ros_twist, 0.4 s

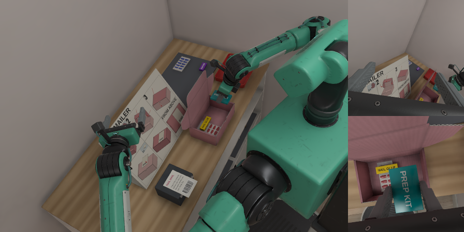R 509 -131 170, 31 11 -94, 32 -95 -1, 49. L 519 299 445, 71 -67 -21, -64 -75 18, 110. Base. Camera -123 524 1232, 52 -33 -79, -67 -73 -14

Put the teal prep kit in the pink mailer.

right_twist: {linear: {x: 0.033, y: 0.013, z: -0.188}, angular: {x: 0.00, y: 0.00, z: 0.00}}
right_gripper: {position: 0.047}
left_twist: {linear: {x: 0.000, y: 0.000, z: 0.000}, angular: {x: 0.00, y: 0.00, z: 0.00}}
left_gripper: {position: 0.110}
cmd_vel: {linear: {x: 0.000, y: 0.000}, angular: {z: 0.000}}
